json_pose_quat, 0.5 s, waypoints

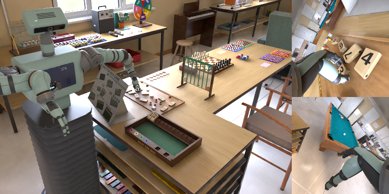R 433 -173 382, 0 0 -100, 100 0 0, 81, tips 13 -10 103, 20 89 104, 5 90 105. L -102 697 22, 4 17 -99, -98 21 0, 38, tips 13 -14 104, 20 -64 105, 5 -65 105. Base. Camera 1229 -469 973, -63 60 -50, 69 73 1
{"right": {"position": [0.433, -0.173, 0.382], "rotation": [0.000, -0.707, -0.707, 0.001], "gripper": 0.081, "thumb": [0.013, -0.010, 0.103], "index": [0.020, 0.089, 0.104], "middle": [0.005, 0.090, 0.105]}, "left": {"position": [-0.102, 0.697, 0.022], "rotation": [0.067, -0.626, 0.775, 0.054], "gripper": 0.038, "thumb": [0.013, -0.014, 0.104], "index": [0.020, -0.064, 0.105], "middle": [0.005, -0.065, 0.105]}, "base": [0.000, 0.000, 0.000]}

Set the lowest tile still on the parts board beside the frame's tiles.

{"right": {"rotation": [0.001, -0.707, -0.707, 0.001]}, "left": {"gripper": 0.025, "thumb": [0.013, -0.021, 0.104], "index": [0.020, -0.057, 0.105], "middle": [0.005, -0.057, 0.105]}}
